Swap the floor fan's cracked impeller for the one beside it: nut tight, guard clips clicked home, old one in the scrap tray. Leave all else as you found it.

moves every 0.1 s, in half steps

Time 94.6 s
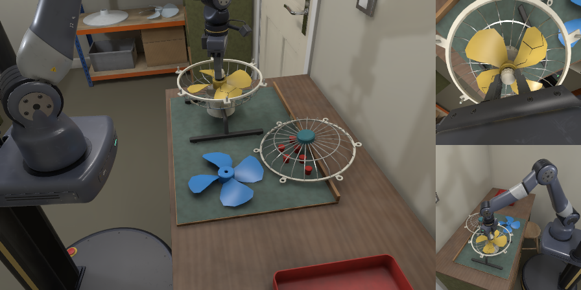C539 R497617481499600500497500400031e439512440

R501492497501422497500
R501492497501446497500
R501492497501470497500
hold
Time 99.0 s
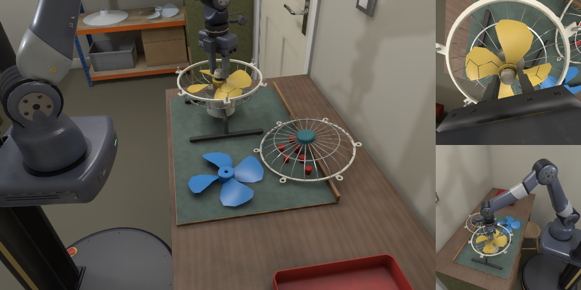C539 R498617481500600500573500431040e439512440

hold
R497498499500500500460
hold
R498498497
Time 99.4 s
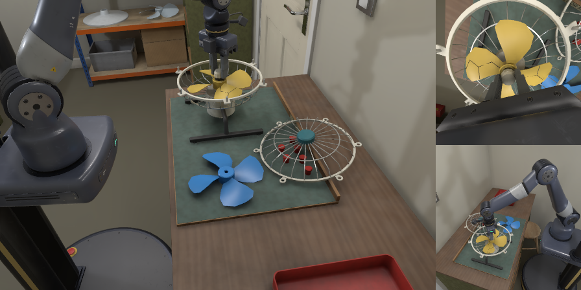C539 R498617481500600500572500431030e439512440

hold
R498498497500496500500
R498494497500482500500
R498490497500464500500
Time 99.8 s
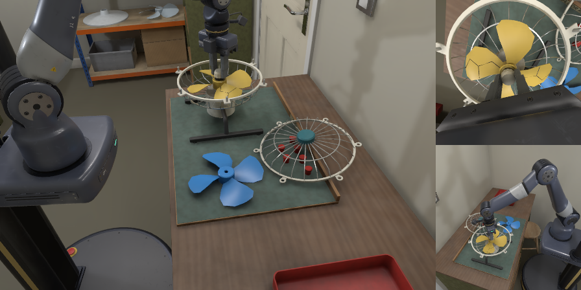C539 R498617481500600500576500435029e439512440

R498490497500434500500
R498490497500408500500
R498490497500394500500
R498490497500392500500
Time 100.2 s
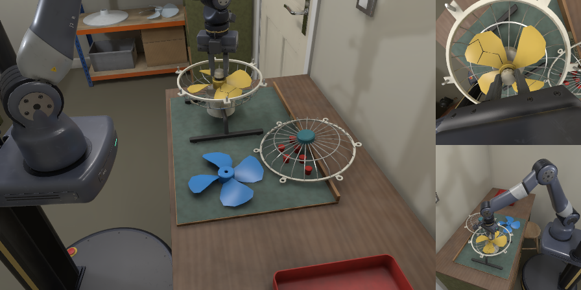C539 R498617481500600500599500490029e439512440

R500490496500392500500
R500490496500392500500
R500490496500392500500
R501490497501392497500
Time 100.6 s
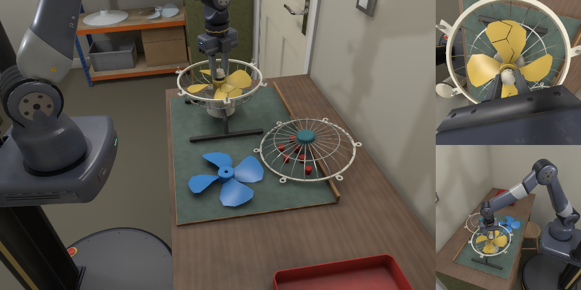C539 R498617481499600500577501564029e439512440

R501490497501394497500
R501490497499392498500
R501490497499392498500
R501492497499392498500
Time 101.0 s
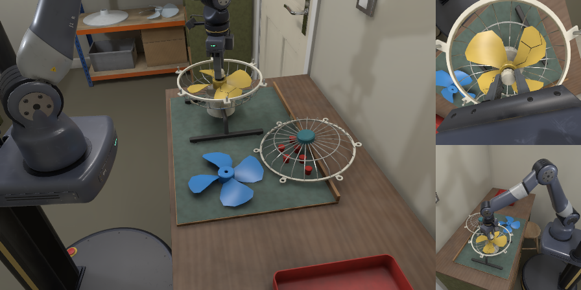C539 R497617481500600500508500600029e439512440

R501492497499394498500
R501492497499392498500
R501492497501392497500
R501492497501394497500
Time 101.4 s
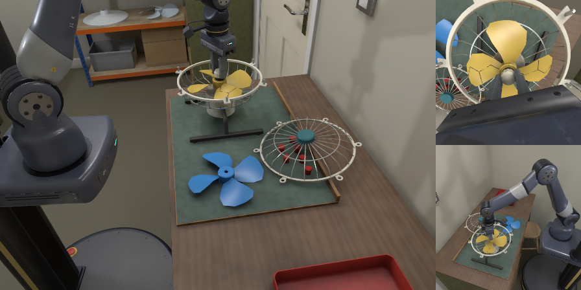C539 R498617481500600500434500575029e439512440

R501492497499394498500
R501492497499394498500
R499492498499394498500
R499492498501392497500
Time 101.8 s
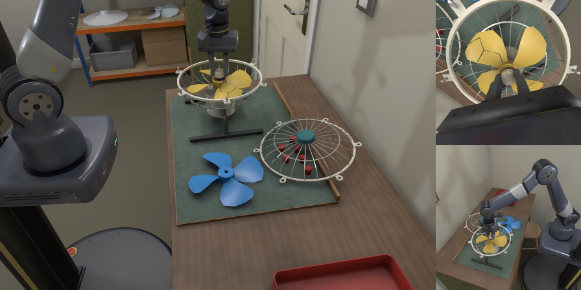C539 R498617481499600500400499506029e439512440

R499492498501394497500
R499492498501394497500
R499492498499394498500
R499492498499394498500
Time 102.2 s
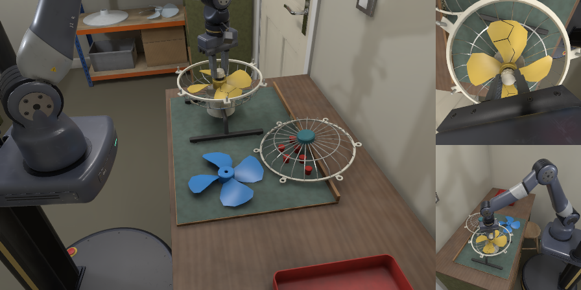C539 R498617481500600500426500433029e439512440

R499492498502394499500
R499492498502392499500
R499492498502394499500
R499492498502398499500
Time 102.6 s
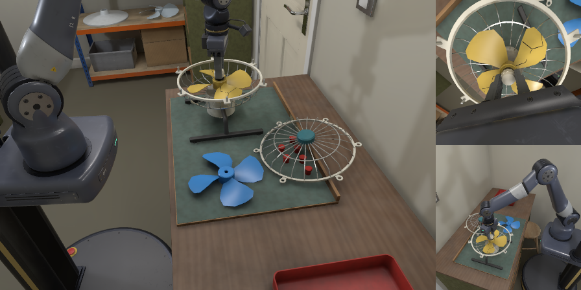C539 R498617481500600500496500400029e439512440

R499492498502418499500
R498492497502444499500
R498492497502472499500
hold
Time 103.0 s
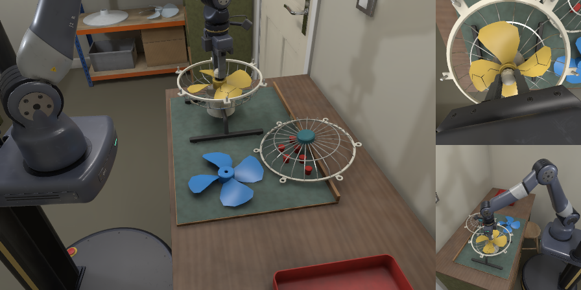C539 R498617481500600500539500408029e439512440

hold
R498492497500500500511
hold
hold
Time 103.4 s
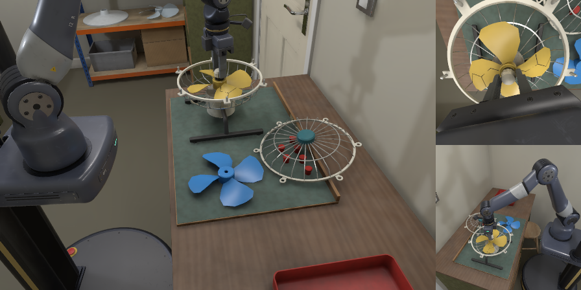C539 R498616481500600500540500408039e438512439

hold
R497502499500504500500
R497504499500518500500
R499504498500536500500
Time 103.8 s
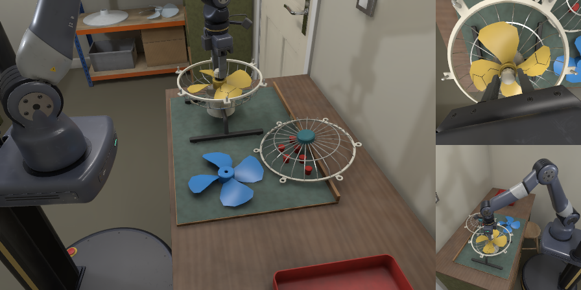C539 R498616481500600500535500406040e439512440

R498502497500566500500
R498500497502592499500
R499498498502604499500
R499498498501606502500
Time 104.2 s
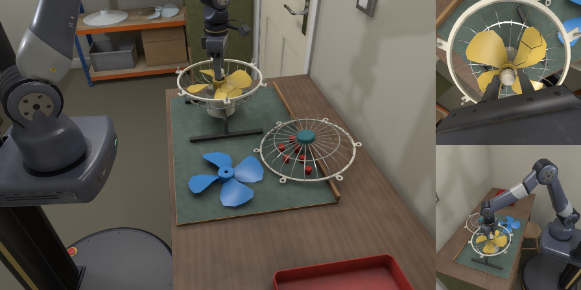C539 R498617481501600500475500403040e439512440

R499498498501608502500
R498498497500606500500
R498498497500606500500
R499498498500606500500
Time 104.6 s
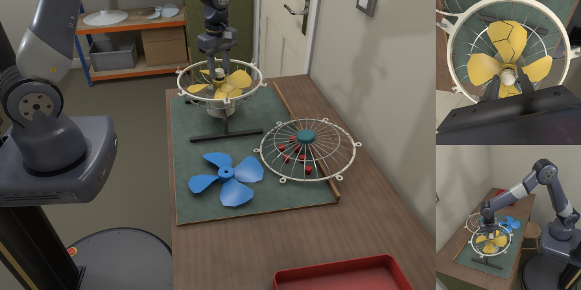C539 R498617481500600500413500450040e439512440

R499498498501606502500
R497498499501606502500
R499498498500606500500
R499498498500608500500
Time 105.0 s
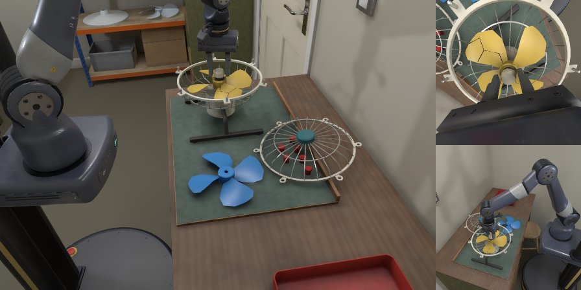C539 R498617481500600500404500527040e439512440

R498498497500606500500
R498500497500606500500
R499498498500606500500
R499498498502606499500
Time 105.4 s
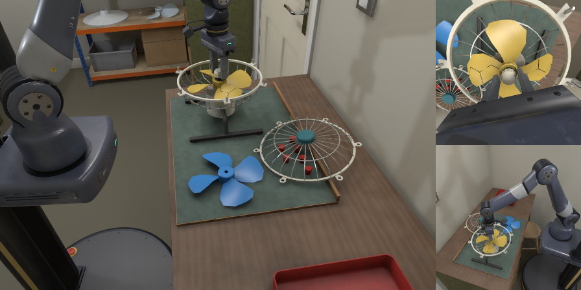C539 R498617481500600499452500588040e439512440

R499498498502606499500
R498498497501606502500
R499498498501606502500
R499500498500606500500
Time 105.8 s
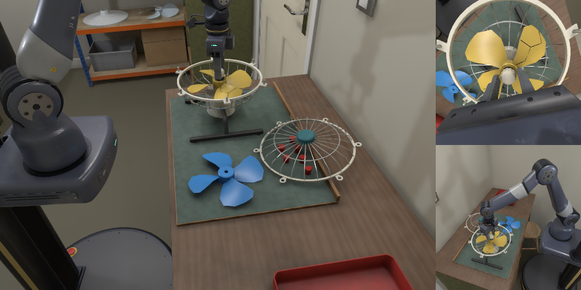C539 R498617481500600500529500596040e439512440

R497498499500606500500
R496498497500606500500
R498498497502608499500
R499498498502608499500
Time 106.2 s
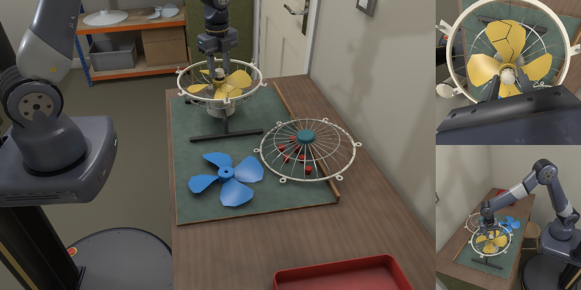C539 R498617481500600500588500547040e439512440

R499498498500606500500
R499498498501606502500
R499498498501608502500
R499498498500602500500
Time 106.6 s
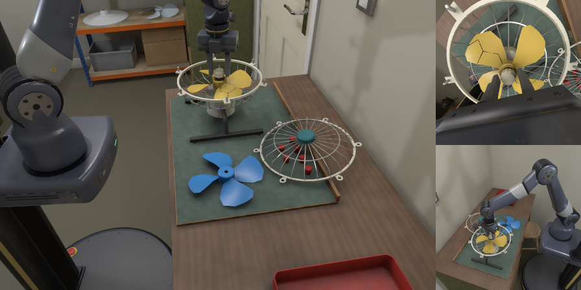C539 R498617481499600500595501469040e439512440

R499500498500580500500
R498500497500556500500
R498498497500530500500
hold
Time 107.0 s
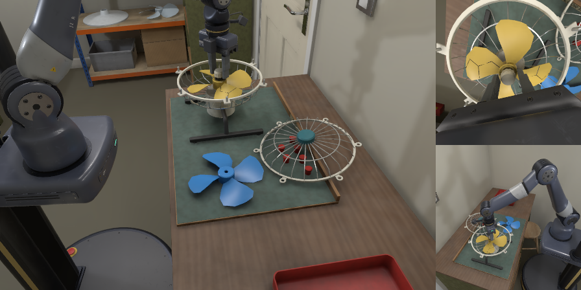C539 R498617481500600500572500431040e439512440

hold
R499498498500498500460
hold
hold
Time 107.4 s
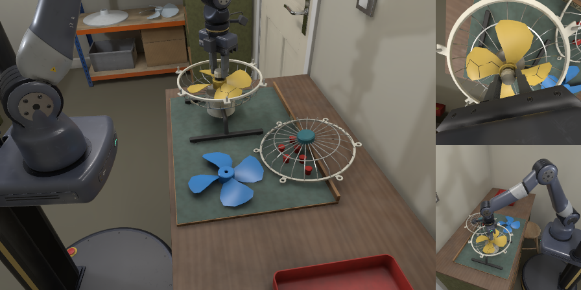C539 R498617481500600500573500431032e439512440

hold
R498498497500498500500
R498496497502484499500
R498492497501464497500
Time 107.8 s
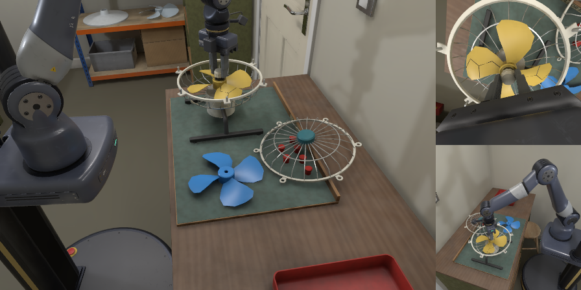C539 R498617481500600500576500435031e439512440

R498492497499434498500
R498492497499408498500
R498492497499394498500
R498492497499392498500
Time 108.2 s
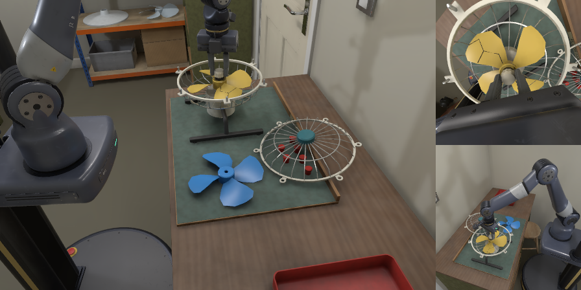C539 R498617481500600500600500490031e439512439

R500492496499394498500
R501492497499392498500
R501492497499392498500
R501492497501392497500
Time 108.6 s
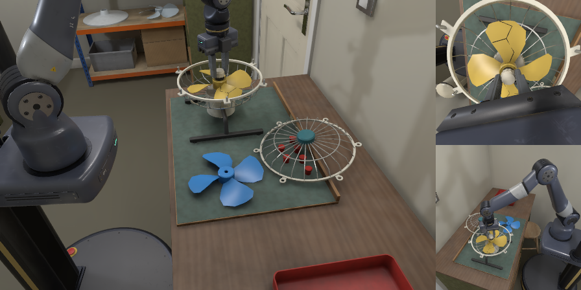C539 R498617481499600500577501564031e439512440

R501492497501392497500
R501492497501394497500
R501492497501394497500
R501492497501394497500
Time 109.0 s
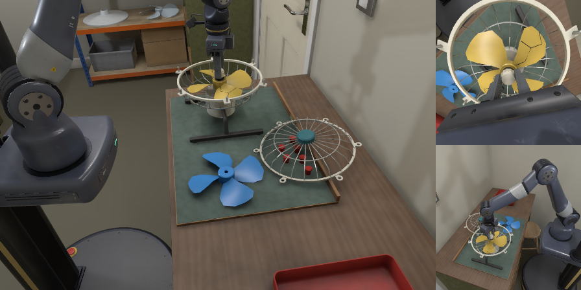C539 R498617481499600500508501600031e439512440

R501492497501394497500
R501492497501392497500
R501492497502394499500
R499492498502392499500
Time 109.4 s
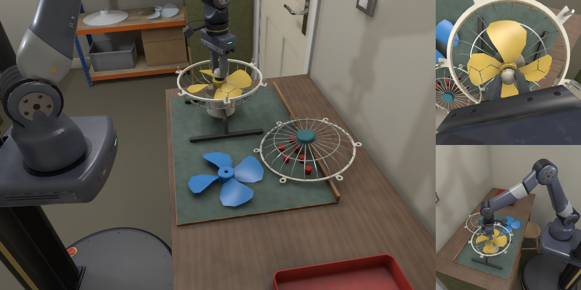C539 R498617481499600499434500576031e439512440

R499492498502394499500
R499492498502394499500
R499494498502394499500
R499494498502394499500
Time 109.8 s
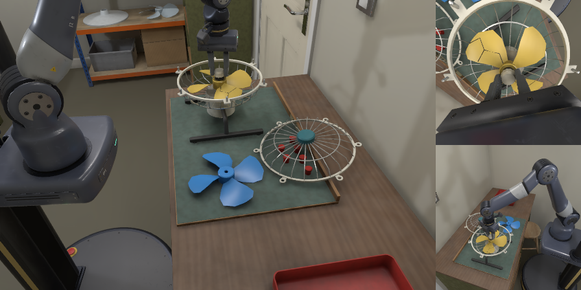C539 R498617481500600500400500507031e439512439

R499494498500392500500
R499494498499392498500
R499494498502394499500
R499494498500392500500
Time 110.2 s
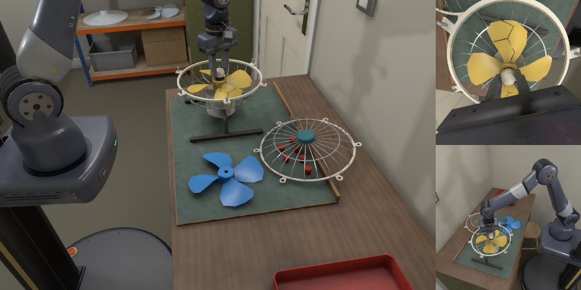C539 R498616481500600500426500433031e439512439

R499494498499394498500
R499494498501394497500
R499494498501392497500
R499494498502398499500
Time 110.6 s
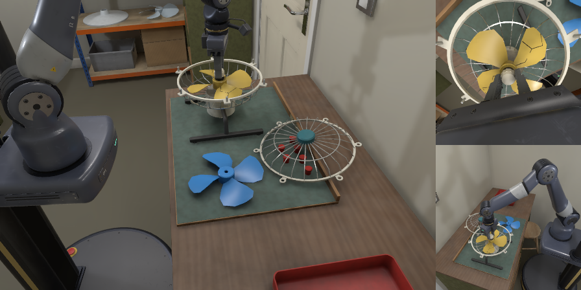C539 R498616481500600500496500400031e439512440

R499494498502420499500
R499494498502444499500
R499494498502472499500
R499494498502490499500
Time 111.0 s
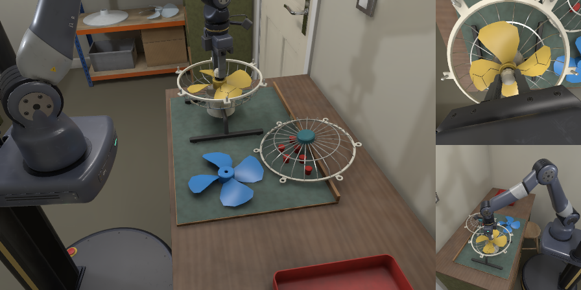C539 R498616481500600500539500408031e439512440

hold
hold
R499494498502500499510
hold
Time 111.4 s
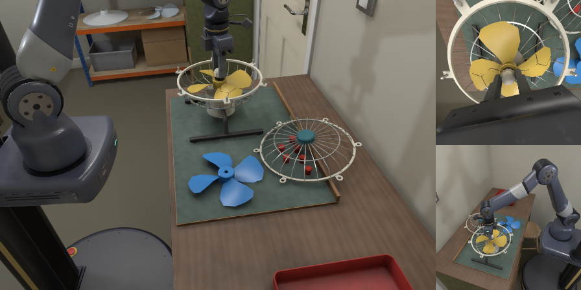C539 R498616481500600500540500408037e439512440

hold
hold
R498502497500510500500
R498504497500524500500
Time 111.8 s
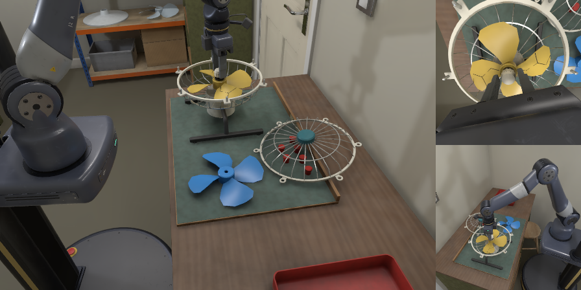C539 R498616481500600500535500406041e438512439

R498502497500550500500
R499500498500582500500
R499500498500600500500
R497500499501604502500
